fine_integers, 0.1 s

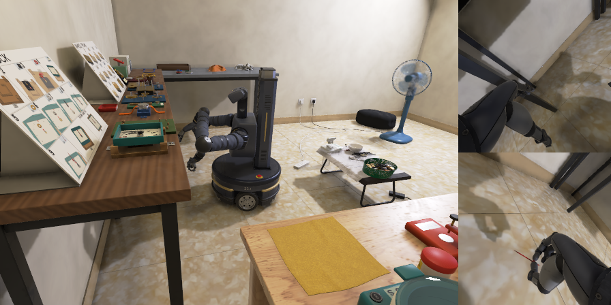R 459 -207 82, 0 1 -100, 79 -61 0, 0, tips 17 35 106, 19 53 108, 6 43 68, -10 41 61, -21 39 55. L 406 167 518, 0 0 -100, -100 0 0, 96, tips 15 12 123, 21 -106 124, 4 -106 125, -13 -107 122, -28 -104 102. Base. Camera 135 1840 1166, 0 -92 -40, -100 -1 2
45898,-20658,8193,-28131,-13828,-80,0,1722,3515,10637,1883,5331,10828,645,4345,6785,-973,4108,6077,-2069,3922,5537,40574,16656,51797,22213,-22212,-5,9600,1504,1199,12308,2112,-10567,12423,399,-10621,12529,-1256,-10689,12155,-2817,-10438,10222,0,0,0

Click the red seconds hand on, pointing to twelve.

45902,-20673,11180,-29259,-11483,-39,23,1750,3766,10536,1955,5115,10649,636,4350,6824,-985,4125,6059,-2020,3916,5556,40575,16655,51800,22214,-22214,-1,9600,1503,1196,12309,2112,-10564,12425,399,-10617,12531,-1256,-10692,12153,-2816,-10435,10223,14,0,1
